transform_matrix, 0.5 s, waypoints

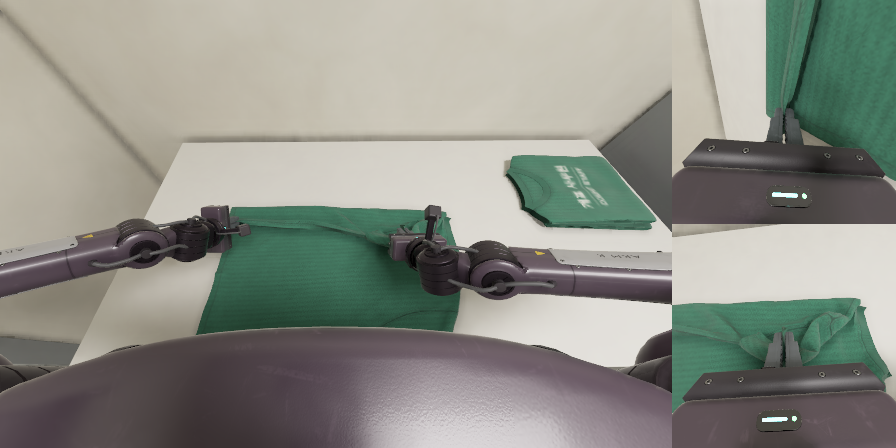R 416 -171 83, 74 2 -67, 2 -100 -1, 4. L 478 293 39, 68 0 -73, -73 0 -68, 3. Base. Head 0 58. Camera 122 0 599, 53 0 -85, 0 -100 0
right matrix: 0.672 0.023 0.740 0.416 0.011 -1.000 0.021 -0.171 0.741 -0.006 -0.672 0.083; gripper: 0.004
left matrix: -0.003 -0.729 0.685 0.478 -1.000 0.003 -0.001 0.293 -0.001 -0.685 -0.729 0.039; gripper: 0.003
base: 0.000 0.000 0.000
head: 0.000 1.013

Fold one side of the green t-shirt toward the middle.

right matrix: 0.674 0.025 0.738 0.422 0.009 -1.000 0.025 -0.173 0.738 -0.010 -0.674 0.119; gripper: 0.000
left matrix: -0.002 -0.760 0.650 0.486 -1.000 0.001 -0.002 0.294 0.001 -0.650 -0.760 0.048; gripper: 0.002
